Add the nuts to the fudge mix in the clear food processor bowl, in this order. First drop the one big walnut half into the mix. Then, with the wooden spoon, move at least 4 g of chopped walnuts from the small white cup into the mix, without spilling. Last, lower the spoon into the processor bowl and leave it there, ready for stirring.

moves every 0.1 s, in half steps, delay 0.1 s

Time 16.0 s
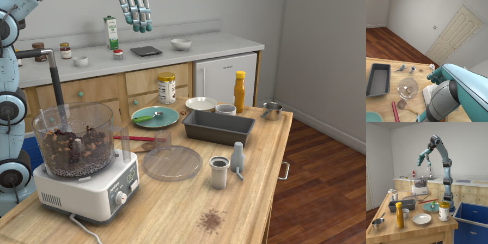C526 R465543511500600500547500411114t518487647i525624648m505625649r485625645l467623622e363542495

hold
Rm500498500
Ri497500500m500477498r500488501l500497501
Ri495500500m500448482r500451492l502474508
Ri494500499m502435454r502430465l507437495
Rm503452449r503439437l509427462
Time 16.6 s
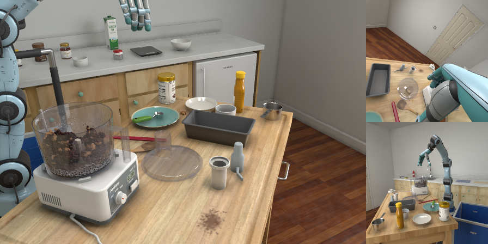C526 R465543511500600500547500411100t518487647i521623648m504586640r485593643l468608628e363542495

Rm502479462r503471444l505453445
Ri499504499r501494468l502486454
R500500500m500498492l500500483
Ri499500500m500500495r500500497l501501493
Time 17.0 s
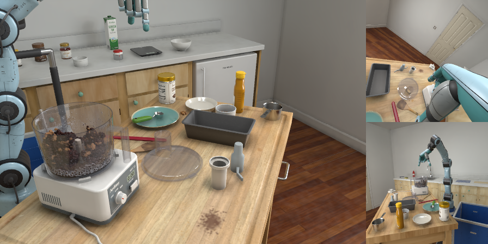C526 R465543511500600500547500411082t518487647i518621649m507552593r488548580l474546575e363542495

R507510511t500503501i500494501l501500497
R515524525500498500500t500507501i500490501
R529546548500496500500t500510501i500490500
R543566570500494500500t500511500i500490499
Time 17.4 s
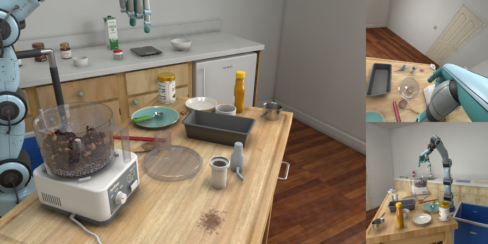C526 R467546515500600500547500412071t518494648i518613649m507552589r488548579l475546571e364542496

R553580586500492500500t500511500i500490500
R559590594500490500500t500511500i500489498
R560592598500490500500t500510499i500489492
R560592598500490500500t500510495i500489486
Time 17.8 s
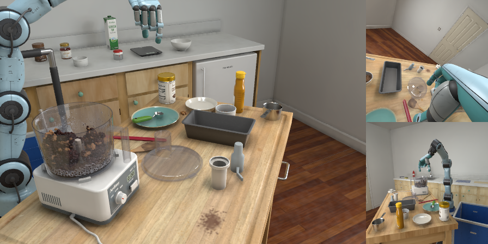C526 R475558527500600500551500414053t518506648i518601648m507552589r488548579l475546571e368543500

R560594598500492500500t500511488i501491483
R558594599502492500500t501511483i501495490
R558596599502492500500t501509485i501496494
R558598597502490500500i500497498
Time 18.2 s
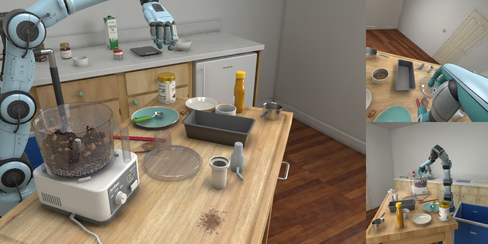C526 R485573542500600499555500416033t519520634i519589631m507552589r488548579l475546571e377546507

R556604589502492500500t499500499i500500499
R551610584502492500500t500506499i501494498m500500498r500500498l500500498
R546618575502492500500t500499499i500499500m500500499r501500500l500500499
R539626564t500501499r500500501l501500500
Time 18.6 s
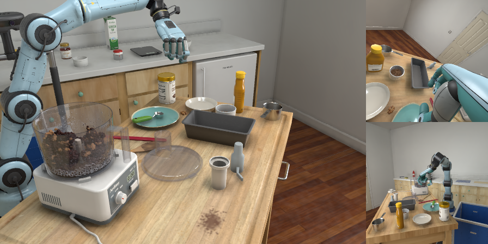C526 R495592558499600500559500419025t519526629i520584629m507552588r488548577l474546570e387551517

R529634550500494498500t501504498i501495499m500500499r500500499l500500499
R519640532t500500499i500501500m500500501r500500501l500500501
R511642518t501500500
R504640507r500500501
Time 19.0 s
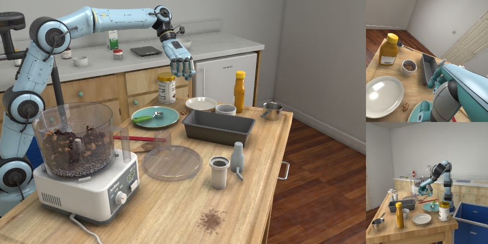C526 R499611564500600499561499421023t519527627i520583629m507552588r488548578l474546570e390554521

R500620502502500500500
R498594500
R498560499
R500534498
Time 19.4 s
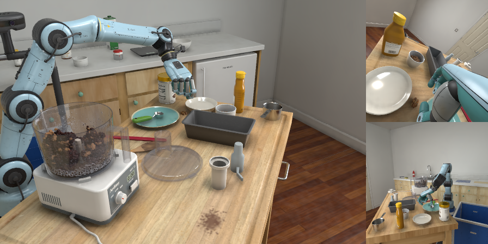C526 R499630565500600500561500421026t520525628i520586629m507552589r488548579l474546571e392555522

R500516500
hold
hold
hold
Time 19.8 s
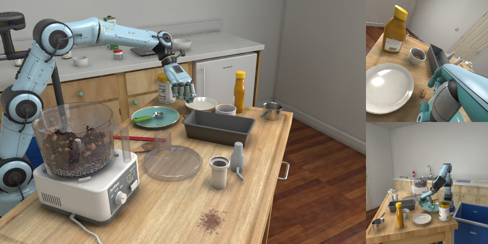C526 R499633565500600500561500421026t520525628i520586629m507552589r488548579l474546571e392556522

hold
R501500496500508500500
R503500489500516500500
R506500482500528500500
